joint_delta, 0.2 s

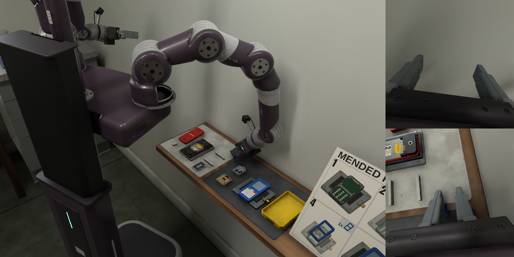R joints 50 71 31 68 50 45 12, 353 -346 18, 21 60 -78, 94 -33 0, 24. L joints 35 -3 64 106 -59 -66 -152, 460 255 350, 90 -32 -29, -25 -93 26, 94. Torso joints 845. Base. Camera -582 -720 821, 70 43 -57, 52 -85 0

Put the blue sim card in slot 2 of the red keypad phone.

R499492504507502493498500 L499499500501500500500500 B500500500
